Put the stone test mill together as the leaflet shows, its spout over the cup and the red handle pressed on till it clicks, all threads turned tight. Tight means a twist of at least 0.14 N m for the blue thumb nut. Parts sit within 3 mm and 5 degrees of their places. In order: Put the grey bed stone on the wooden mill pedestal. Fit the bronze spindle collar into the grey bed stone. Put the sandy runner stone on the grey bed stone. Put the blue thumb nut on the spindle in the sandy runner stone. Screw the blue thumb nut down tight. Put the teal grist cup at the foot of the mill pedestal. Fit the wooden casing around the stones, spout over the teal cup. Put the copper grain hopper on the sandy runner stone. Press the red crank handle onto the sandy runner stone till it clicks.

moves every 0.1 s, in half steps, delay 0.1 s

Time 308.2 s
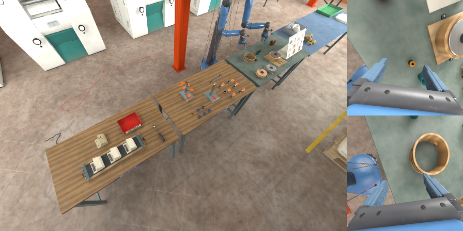C560 R758832728535593490544475414094e679803783 L848833767522595479501479402094e779801830

hold
R500494500 L500494500
R500480500e500482500 L500480500e500482500
R500464500e500464500 L500464500e500464500
R500460500e498456501 L500458500e500456500
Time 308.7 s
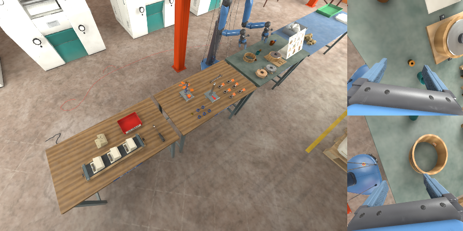C560 R758829728535593490544475414094e679801783 L848830767522595479501479402094e779800830

R498466501e498460501 L498464501e498460501
R498476501e498474501 L498478501e498474501
hold
R500500500
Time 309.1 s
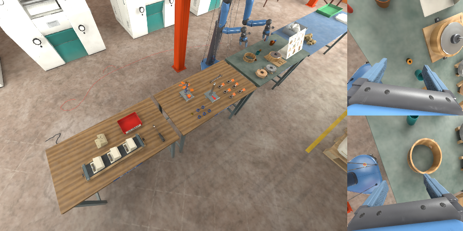C560 R757823728535593490544474414094e679793783 L848823767522595479501479402094e779792831

hold
L502498499
hold
R487494492497498499500 L492498498498494501500
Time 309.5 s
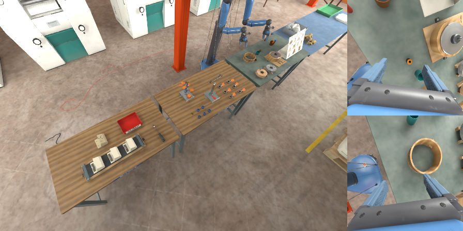C560 R758823728535593490544475414094e679793783 L848824767522595479501479402094e779792830

R462484473492494503500 L471500493493484505500
R438476456488492504500 L455502487490474507500
R424472443486490505500 L445502484488468511500
R418472438485488506500 L443500484488466511500
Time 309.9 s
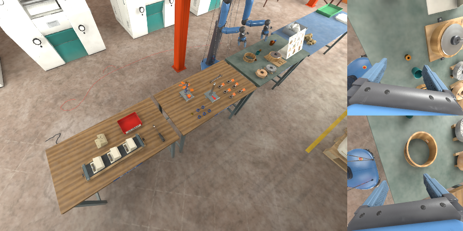C560 R748819721534593486548470418094e677793784 L841824765522595478516474405094e776792832

R417470436483488507500 L444502485489466512500
R417470436482488510500 L445502484487468514500
R417472436484488511500 L444502485487468514500
R418474435485488510500 L444502483489466512500
